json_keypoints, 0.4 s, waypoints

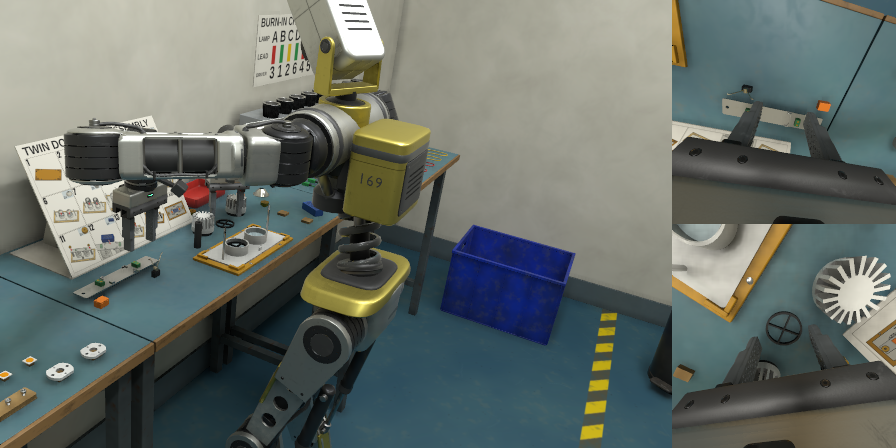R 438 -231 37, 0 0 -100, 64 77 0, 62. L 380 186 122, 1 0 -100, 2 100 0, 54. Base. Camera -421 1150 713, 33 -86 -38, -90 -41 13
{"right": {"points": [437.4, -230.8, 156.5, 411.4, -262.6, 36.5, 464.0, -199.7, 36.5]}, "left": {"points": [379.2, 186.3, 241.9, 381.0, 223.3, 121.9, 379.2, 148.9, 122.0]}, "base": [0.0, 0.0, 0.000]}

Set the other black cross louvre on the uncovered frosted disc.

{"right": {"points": [436.6, -230.1, 134.5, 410.8, -261.9, 14.5, 463.4, -199.0, 14.5]}, "left": {"points": [379.4, 186.4, 241.8, 381.2, 223.4, 121.7, 379.5, 149.0, 121.8]}, "base": [-0.1, 0.0, 0.000]}
